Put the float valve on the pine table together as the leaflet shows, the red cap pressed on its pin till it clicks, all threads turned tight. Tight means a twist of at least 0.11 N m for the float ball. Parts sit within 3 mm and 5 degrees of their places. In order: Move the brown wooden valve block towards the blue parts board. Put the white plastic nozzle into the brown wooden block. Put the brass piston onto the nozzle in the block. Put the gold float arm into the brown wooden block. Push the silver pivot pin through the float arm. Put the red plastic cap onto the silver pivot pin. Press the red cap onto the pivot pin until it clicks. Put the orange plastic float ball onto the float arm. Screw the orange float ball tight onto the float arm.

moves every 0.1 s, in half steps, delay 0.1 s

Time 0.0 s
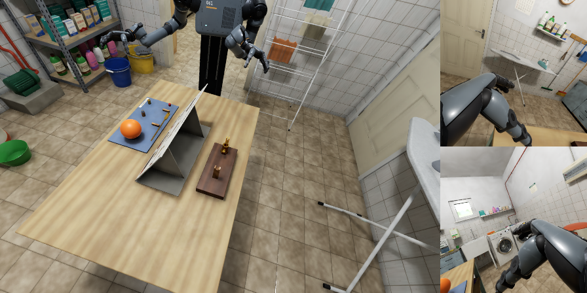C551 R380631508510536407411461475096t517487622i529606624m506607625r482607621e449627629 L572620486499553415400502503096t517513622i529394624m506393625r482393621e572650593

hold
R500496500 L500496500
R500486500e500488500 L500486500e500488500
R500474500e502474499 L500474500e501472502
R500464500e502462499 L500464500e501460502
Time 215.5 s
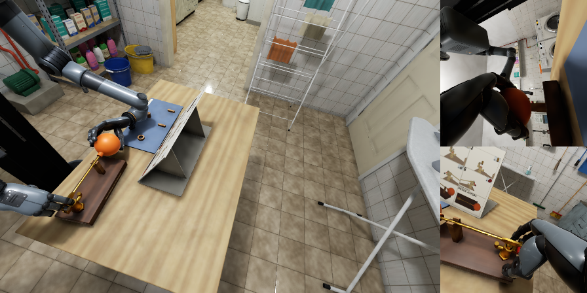C551 R398654303507596525595501470032t517513624i526579625m506544575r487540567e282605289 L412657363512522403581554522086t516503624i528403625m506399624r483405621e356610426

L497494503512498575500t501502501i500498501m500498500r500497500
L497490500513500595500t501503500i500496500m500496500r500496500
L499490498515500604500t501508498i501493498m500494500r499490500
L502490499517500605500m500496500
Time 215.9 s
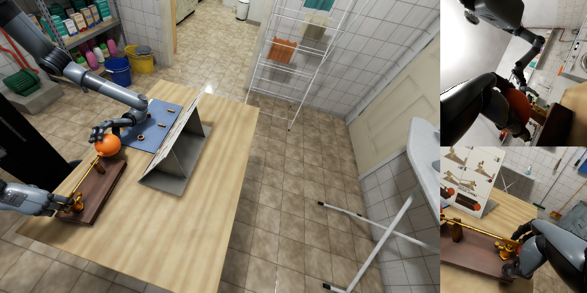C551 R398654303507596525595501470032t517513624i527579624m506544575r487540567e282605289 L411656363494535407531590532095t517507623i529398625m506395624r483399621e356610426

Ri500499501 L503490500518498607500t500506498i500495498
L504490499518498607500t500503499
L506492501518500607500i501494498e475496523
L507496499518500607500e477494529
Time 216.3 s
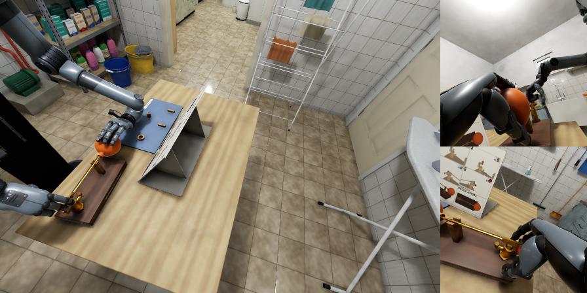C551 R398654303507596525595501470032t517513624i526579625m506544575r487540567e282605289 L411654363466532412458579545096t517513622i529396624m506393624r482394621e350610429

L509498498518500607500i500496499
Ri500500499 L509498498518498607500i500499500
L508500501518496607500i500501500
L505502503518490607500
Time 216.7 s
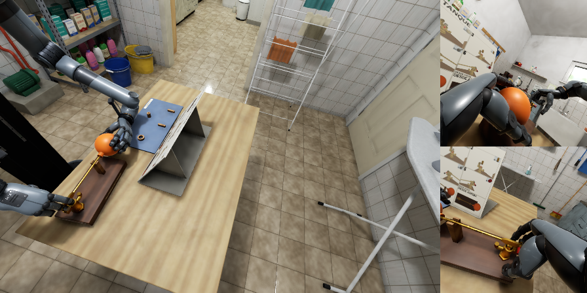C551 R398654303507596525595501470032t517513624i526579625m506544575r487540567e282605289 L412653363450508414416518551096t517513622i529394623m506393624r482394621e345608436

L506502508521482604500e470474564
L505502512524474602500e472462580
L502504512527476599500
L502504509527484599500i500495498
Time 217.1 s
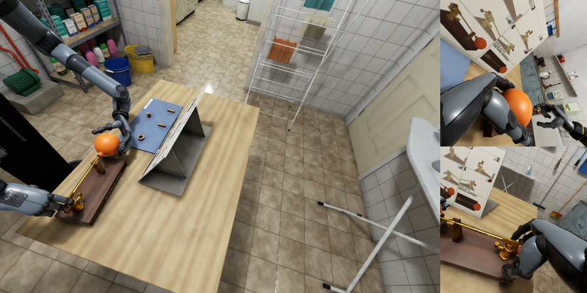C551 R398654303507596525595501470032t517513624i527579625m506544575r487540567e282605289 L414653365466490406424444533096t517513622i529397625m506393624r482393621e341600452

L504504502525492603500
Ri500499501 L504506499521496604500i501494498
L504508499518498607500
L503510500515500609500i500497499
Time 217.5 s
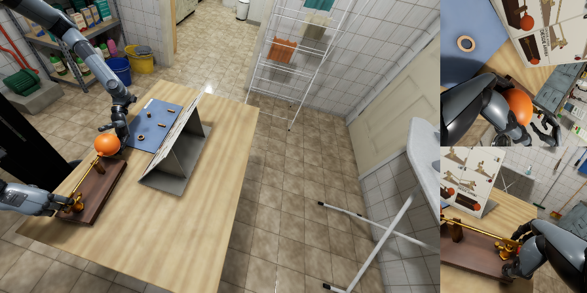C551 R398654303507596525595501469032t517513624i526579625m506544575r487540567e282605289 L415654365480485403487403518096t517513622i529393623m506393624r482393621e358590462

L499510496506498609500i500501500
L495510488498494611500
Ri500500499 L491508486495490610500
L491504489499488609500
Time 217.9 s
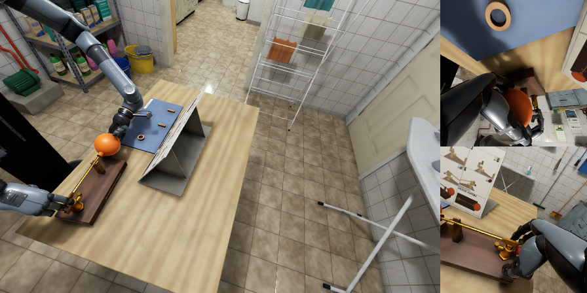C551 R398654303507596525595501469032t517513624i526579625m506544575r487540567e282605289 L415656363501477403563424518096t517513622i529394623m506393624r482393621e369592455

L489502493506490596500t500490502i499510502m500506500r500505500
L492500496508496573500m500511500r501510500
L496500501507500546500t500490502i499506501m500501500r501508500
L500500500502500519500t500497500i500502500m500501500r500501500
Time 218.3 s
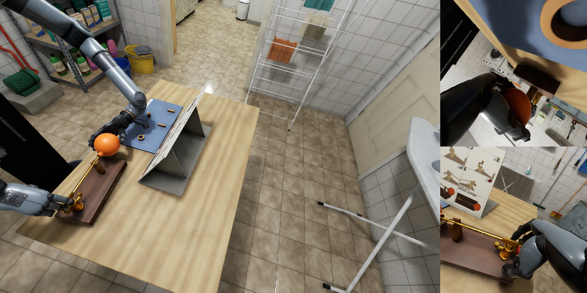C551 R398654303507596525595501469032t517513624i527580625m506544575r487540567e282605289 L414657362516488402593469519086t517504624i528403625m506400624r483402621e373593451

Lt500497500i500501500m500502500r500502500
Lt500492501i500504501m500505500r500505500
Lt500487502i500507501m500506500
L500500500499500486500t500488502i500506501m500504501
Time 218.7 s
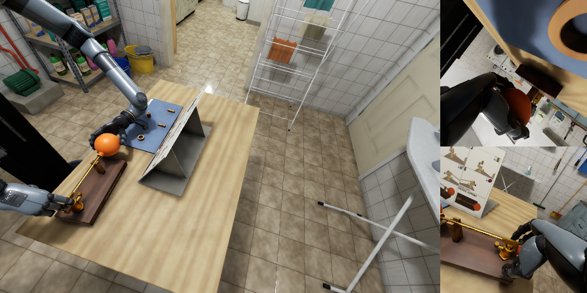C551 R398654303507596525595501470032t517513624i527580625m506544575r487540567e282605289 L414657362517489402594471519083t517502624i528404625m506400624r483405621e373593451

L502498499494500461500t500489501m500505500
L504498499489500434500t501488501i500506501m500506501
L506498498485500412500t501485501i500508501r500502500e474502516
L506496498483500400500
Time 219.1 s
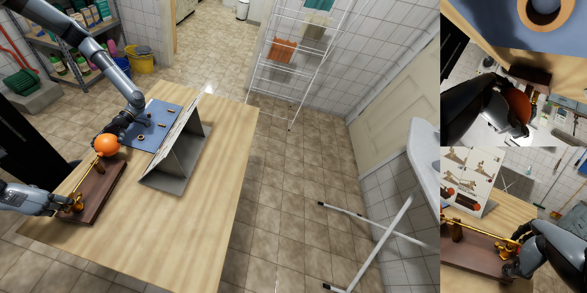C551 R398654303507596525595501470032t517513624i527580625m506544575r487540567e282605289 L415656362508475404571434523082t517501624i528405625m506400625r483406621e369593453

L506494498482500396500t500486501i500507501m500506500
L506492498482500396500t500487501
L504490499483500397500
L502490499483500397500
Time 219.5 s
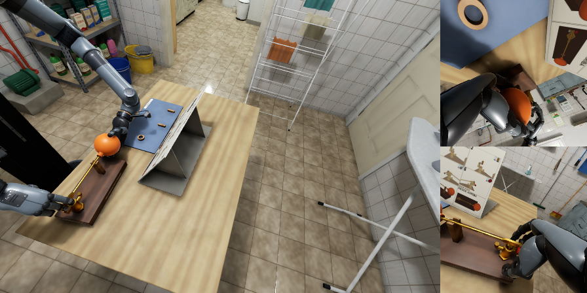C551 R398654303507596525595501470032t517513624i527580625m506544575r487540567e282605289 L415654362482465408505406534082t517501624i528405625m506400624r483406621e359597454

L500490500482500396500t500488501i500506501
L497490500480500397500
L497490500480500397500e461526465
L494492499480500397500e467524460
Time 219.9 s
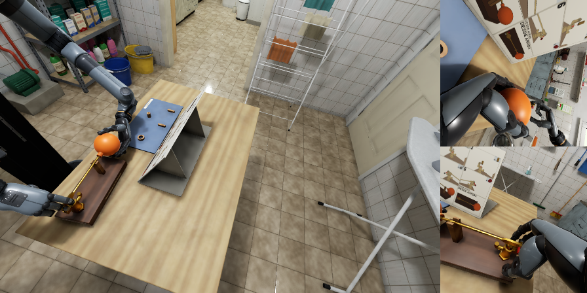C551 R398654303507596525595501470032t517513624i527580625m506544575r487540567e282605289 L414653362458477412439435546082t517501624i528404625m506400624r483406621e349602448

L493492501480500397500
L491492502482502396500
L490494503482502396500
L488498502481502394500
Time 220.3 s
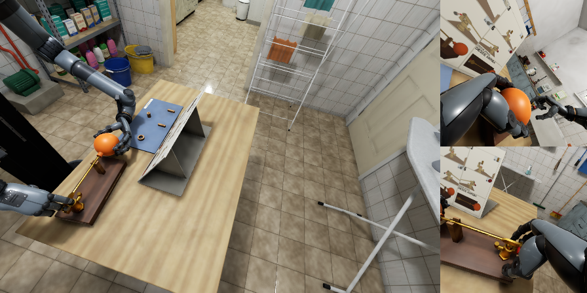C551 R398654303507596525595501470032t517513624i527580625m506544575r487540567e282605289 L413652362449503414414503551082t517501624i528404625m506400624r483406621e344607438

L488500502482502396500
L488500502482502396500
L490502500483502397500e528506474
L491504502485502409500e529502482
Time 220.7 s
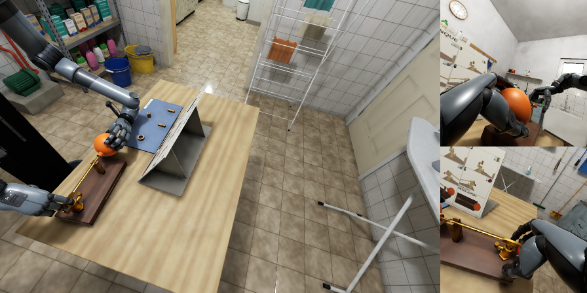C551 R398654303507596525595501469032t517513624i527580625m506544575r487540567e282605289 L411653363462527412444569546082t516501624i528404625m506400624r483406621e348610430

L494504502489502429500e523502487
L496502501493502454500
L497500500496500480500
hold
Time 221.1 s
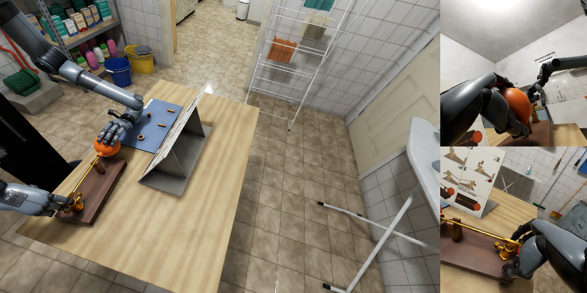C551 R398654303507596525595501469032t517513624i527580625m506544575r487540567e282605289 L411654363473534410474587541082t516501624i528405625m506400624r483406621e351610428

L500500500
hold
Lt501489501
L498500501501502494500
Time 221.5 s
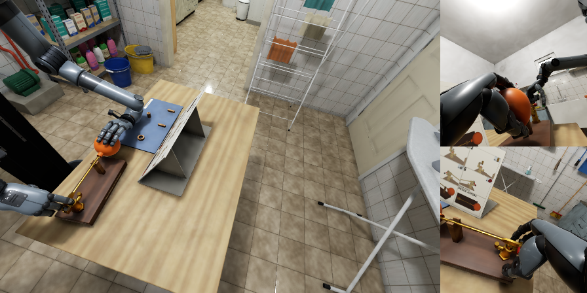C551 R398654303507596525595501470032t517513624i527580625m506544575r487540567e282605289 L411654363473534410473587541082t516501624i528405625m506400624r483406621e351610427

L498500501500502487500
L498500501498500478500
L497502500496500470500
L497502500495500465500
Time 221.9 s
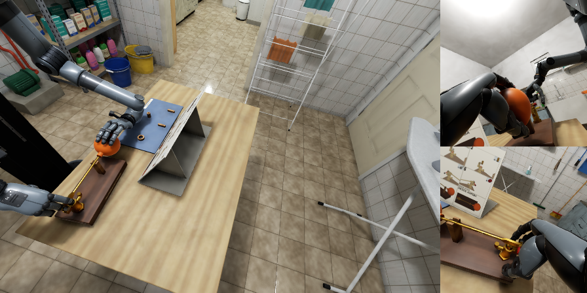C551 R398654303507596525595501470032t517513624i527580625m506544575r487540567e282605289 L411655363478536409488591539082t517501624i528405625m506400624r483406621e352610427

L498502501495502465500
L498502501496502467500
L497502500496500467500
L497502500495500465500
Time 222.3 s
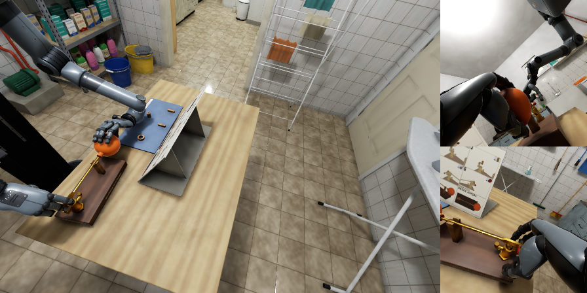C551 R398654303507596525595501470032t517513624i527580625m506544575r487540567e282605289 L411655363487536408512593535082t517501624i528405625m506400624r483406621e354610426

L498502501495500465500
L498502501495502465500t501490501i500505500m500505500
L500502500496502467500
L500502500496500467500
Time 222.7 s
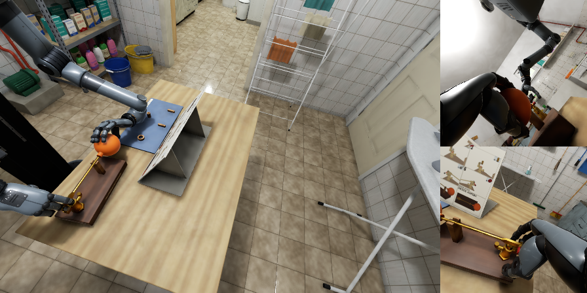C551 R398654303507596525595501470032t517513624i527580625m506544575r487540567e282605289 L411656363495535406536588531082t518502624i528405625m506401624r483406621e355610425

L498504501495500465500t500490501i500504501m500504501
L498504501493500467500t499492501i500503501
L500502500493500467500t498493501
Ri500499501 L500502500497500471500
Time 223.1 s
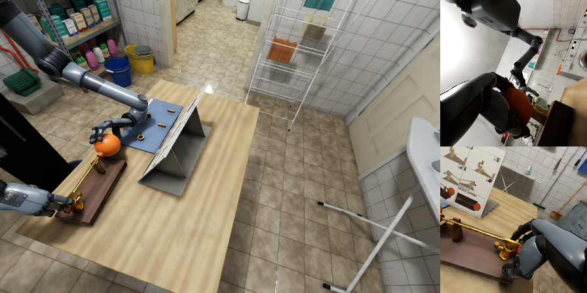C551 R398654303507596525595501470032t517513624i527580625m506544575r487540567e282605289 L411656363504530405557578527083t518502624i528404625m506400625r483406621e355610425

L500502500499502480500t498490501i500505501m500505500
L500502500499502486500t498487501i500506501r500502500
Ri500499500 L500500500500500500500t498486501i500507501m500506500
Li500507501
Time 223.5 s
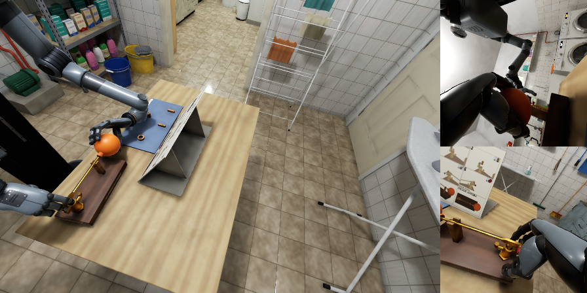C551 R398654303507596525595501469032t517513624i526579625m506544575r487540567e282605289 L411656363506529404563573526082t517501624i528405625m506401625r483406621e356610424

Li500506501
Li500506500
Ri500499499
hold
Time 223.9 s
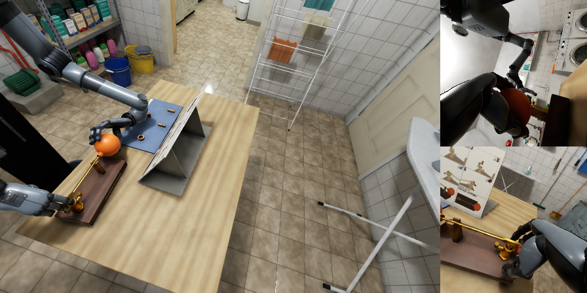C551 R398654303507596525595501470032t517513624i526579625m506544575r487540567e282605289 L411656363506529404563573526082t516501624i528405625m506401625r483406621e356610424

Lt500488501i500505501m500505500
Lt500490501i500504501
L500500500498500494500t500491501i500503501e502498509
L500502500496500485500i500503501m500504501e506496516
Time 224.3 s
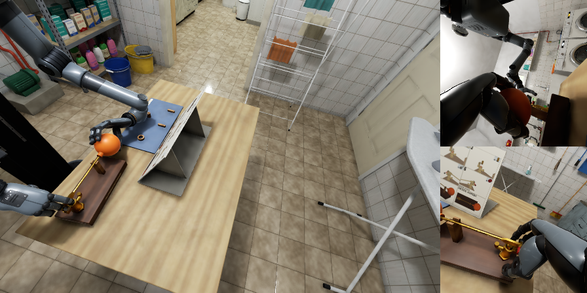C551 R398654303507596525595501470032t517513624i527579624m506544575r487540567e282605289 L411656363506528404564572526083t517502624i528405625m506401624r483406621e356610425

L500502500497500487500
L500500500499500493500t499489501i500505501
Lt498487501i500507501m500506500
Ri500499501 Lt498485501i500508501r500503501
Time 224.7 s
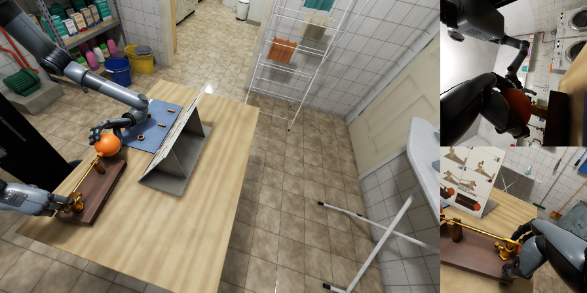C551 R398654303507596525595501470032t517513624i526579625m506544575r487540567e282606289 L411656363508526404568569525082t518501624i528405625m506401625r483407621e356610427

Li500507501
Lt497486501i500507500
L500500500502500509500i500506500r500501500
L497498500506500529500
L497496500505500532500t499488501i501505501
Lt500489501i501504501m500505500
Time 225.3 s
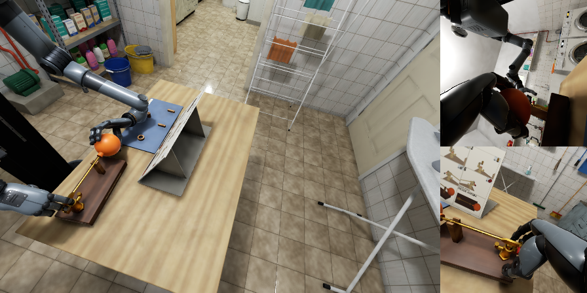C551 R398654303507596525595501469032t517513624i526579625m506544575r487540567e282606289 L411656362505530405558577527082t516501624i528405625m506400625r483406621e356610427

Lt500495500i500502500m500503500r500501500
Ri500499499 L500500500500502500500t501500500i500501500m500501500r500501500
Lt500501500i500499500m500499500r500499500
L500500500500500500500t500501500i500498500m500498500r500498500
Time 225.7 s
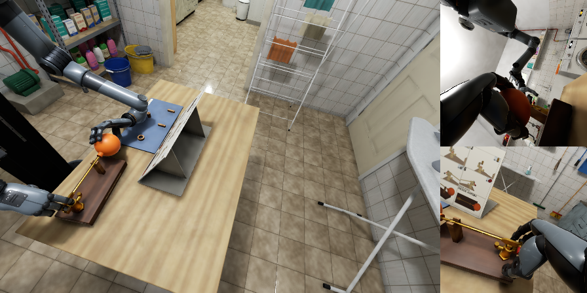C551 R398654303507596525595501469032t517513624i526579625m506544575r487540567e282606289 L411656362503530405555579527084t516503623i528405625m506400624r483406621e356610426

Lt500501501i500497500m500497500r500497500
Lt500502500i500497500m500497500r500496500
Lt500508498i501494499m500494500r499490500
Lt501508498i501494499
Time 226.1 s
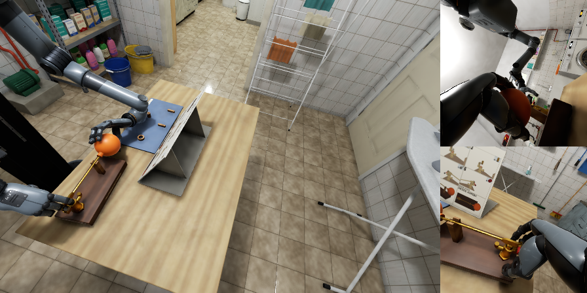C551 R398654303507596525595501469032t517513624i526579625m506544575r487540567e282606289 L411656363503530405555579527090t516505624i528401625m506397625r483402621e356610426

Li501494499m500497500
Li500496499r500497500
Ri500500501
hold
